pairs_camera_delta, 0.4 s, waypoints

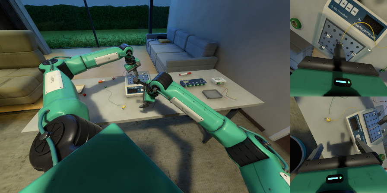R -17 3 577, -40 28 87, 8 -94 34, 110. L -66 -173 774, 26 55 79, -83 54 -11, 0. Camera 514, 0 -74 -67

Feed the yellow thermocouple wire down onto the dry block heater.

R: position x=+0 y=+0 z=+0 rotation rx=+0.1 ry=-0.1 rz=+0.1 | L: position x=+0 y=+0 z=+0
